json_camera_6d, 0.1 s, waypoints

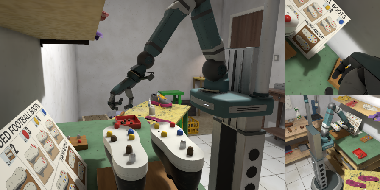R -90 65 856, -1 98 19, -94 6 -33, 12, tips 18 27 107, 18 66 108, 6 43 74. Base. Camera 409, 1 -98 -19
{"arm": {"position": [-0.090, 0.065, 0.856], "rotation": [0.332, 0.186, -0.925, -0.943, 0.057, -0.327], "gripper": 0.012, "thumb": [0.018, 0.027, 0.107], "index": [0.018, 0.066, 0.108], "middle": [0.006, 0.043, 0.074]}, "base": [0.000, 0.000, 0.000]}

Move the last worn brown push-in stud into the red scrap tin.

{"arm": {"position": [-0.090, 0.066, 0.745], "rotation": [0.437, 0.170, -0.883, -0.900, 0.077, -0.430], "gripper": 0.013, "thumb": [0.018, 0.027, 0.107], "index": [0.018, 0.066, 0.108], "middle": [0.006, 0.043, 0.074]}, "base": [0.000, 0.000, 0.001]}
